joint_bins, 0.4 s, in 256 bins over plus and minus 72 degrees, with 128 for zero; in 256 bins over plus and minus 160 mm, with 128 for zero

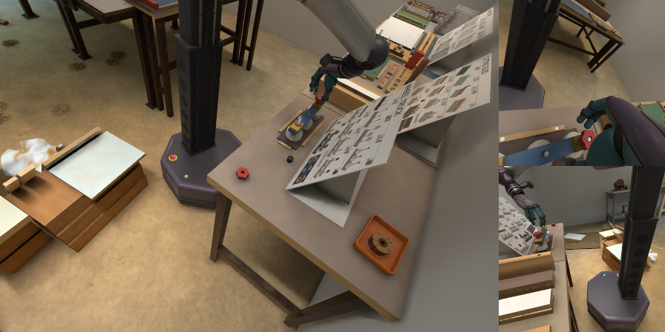R joints 25 91 60 82 132 -70 65, 441 140 954, 1 1 -100, -90 44 -1, 53, tips 15 13 124, 24 81 125, 6 81 125, -10 40 66, -21 39 60. Torso joints 926. Base. Camera 794 -542 1412, -40 48 -78, 61 77 17

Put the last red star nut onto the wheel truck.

127 123 118 128 100 107 64 141 128 128 128 128 128 128 128 128 128 128 128 128 128 128 128 128 128 128 128
